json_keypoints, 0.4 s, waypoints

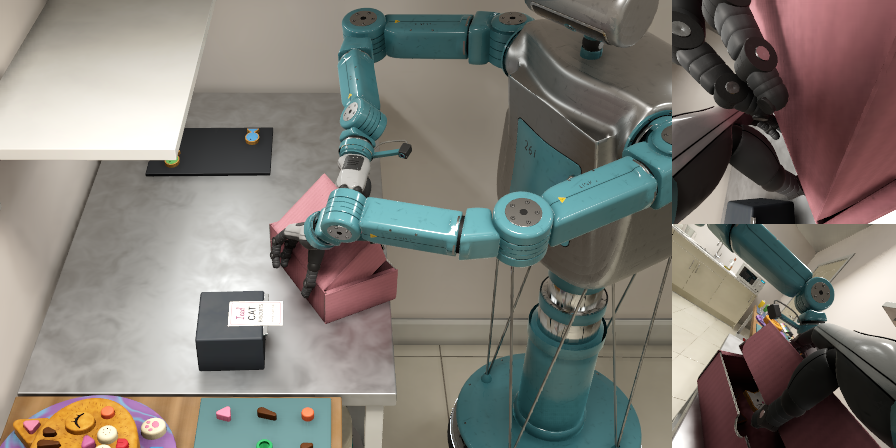R 535 -27 994, 26 42 -87, 59 65 48, 96, tips 16 -7 123, 21 105 124, 4 106 125. L 651 -24 933, 27 0 -96, -9 100 -2, 75, tips 15 -2 124, 21 -92 125, 4 -92 125. Base. Camera 1133 1158 2015, -34 -72 -60, -90 43 0
{"right": {"points": [503.4, -76.7, 1099.1, 500.6, -64.5, 966.4, 568.5, 10.9, 1022.6], "thumb": [16.3, -7.5, 122.9], "index": [21.2, 105.3, 124.2], "middle": [4.2, 105.8, 125.0]}, "left": {"points": [618.1, -24.3, 1048.5, 646.8, 23.6, 932.2, 655.2, -71.2, 934.1], "thumb": [14.8, -1.6, 124.5], "index": [20.8, -91.8, 125.2], "middle": [3.8, -91.9, 125.2]}, "base": [0.0, 0.0, 0.000]}

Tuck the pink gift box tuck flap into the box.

{"right": {"points": [501.8, -67.7, 1099.6, 497.9, -66.3, 966.4, 567.7, 12.2, 1015.6], "thumb": [14.3, -6.0, 123.1], "index": [21.2, 105.5, 124.1], "middle": [4.2, 106.0, 125.0]}, "left": {"points": [617.8, -24.2, 1048.4, 646.8, 23.8, 932.1, 654.9, -71.2, 934.0], "thumb": [15.6, -1.1, 124.5], "index": [21.8, -91.8, 124.8], "middle": [3.8, -91.5, 125.2]}, "base": [-0.1, 0.0, 0.000]}
